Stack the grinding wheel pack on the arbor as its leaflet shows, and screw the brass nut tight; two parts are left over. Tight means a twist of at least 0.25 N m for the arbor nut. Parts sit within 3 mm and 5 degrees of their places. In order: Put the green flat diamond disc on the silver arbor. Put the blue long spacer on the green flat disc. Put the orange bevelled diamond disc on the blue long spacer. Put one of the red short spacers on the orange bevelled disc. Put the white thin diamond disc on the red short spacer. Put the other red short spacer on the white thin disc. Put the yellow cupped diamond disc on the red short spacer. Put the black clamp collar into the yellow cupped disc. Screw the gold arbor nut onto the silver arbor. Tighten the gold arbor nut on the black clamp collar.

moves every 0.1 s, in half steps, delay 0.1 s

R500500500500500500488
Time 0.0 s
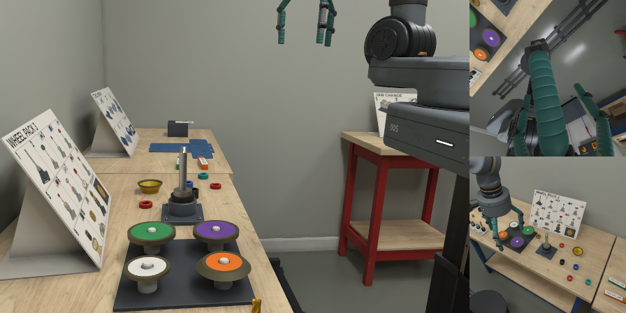C513 R542490499500600500486500599128e576418451

R489508492
R471518479
R449530464
R432540453
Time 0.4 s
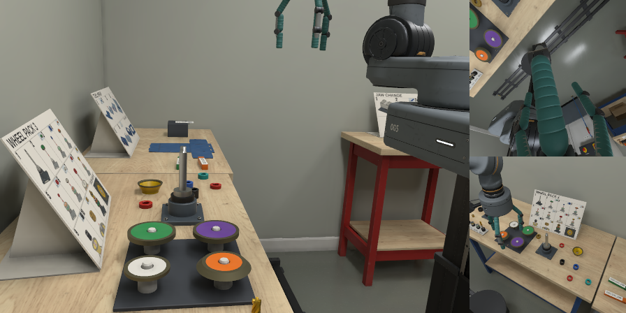C513 R538492496500600500486500599116e575418450

R427544448
R423546446
R423546446
R423546446
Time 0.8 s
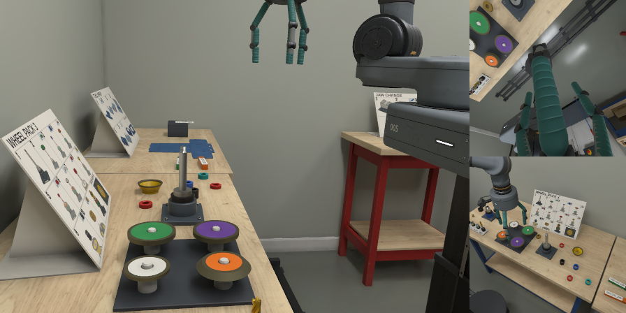C513 R522502484501600500486500599116e567418447

R423546446
R423546446
R423548446
R423550446
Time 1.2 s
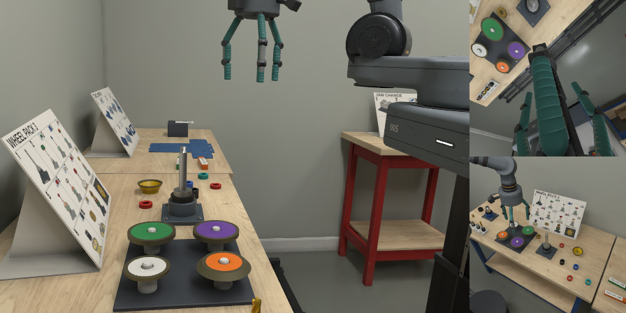C513 R505513472501600500486500599116e555419445

R424552447
R425552449
R427554448
R428556450
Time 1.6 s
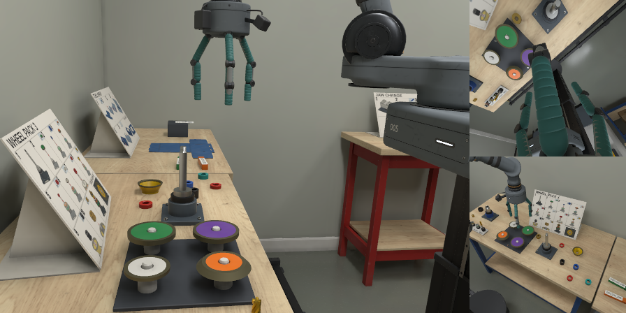C513 R489524460501600500486500599116e539422443

R429560452
R430562453
R433566454
R435570455
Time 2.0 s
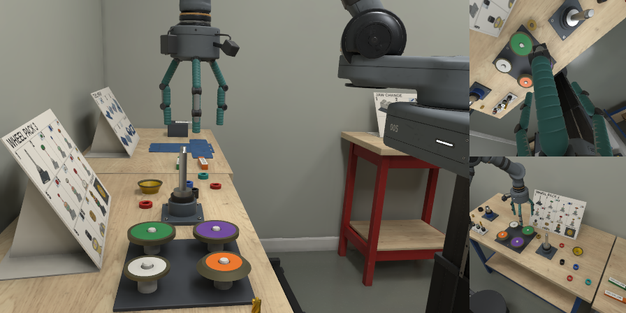C513 R474538450502600500486500599116e522428440

R440576459
R442580463
R448586466
R455590472
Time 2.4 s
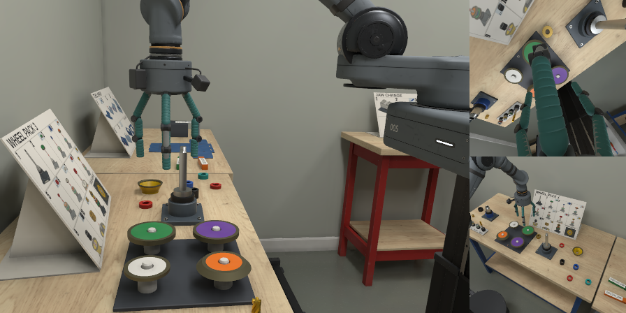C513 R462555440502600500486500599116e506439435

R467590481
R478586489
R486572496
R493554499
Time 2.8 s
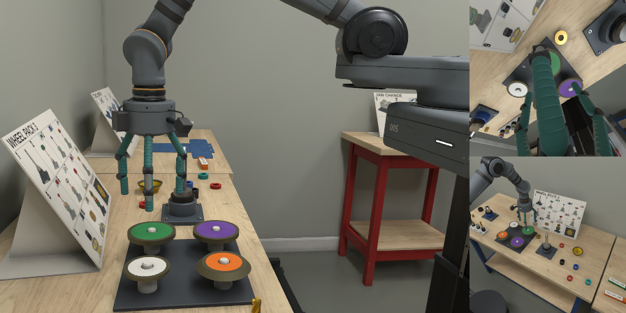C513 R456574436501600500486500599116e494453433

R496532502
hold
R501502502
hold
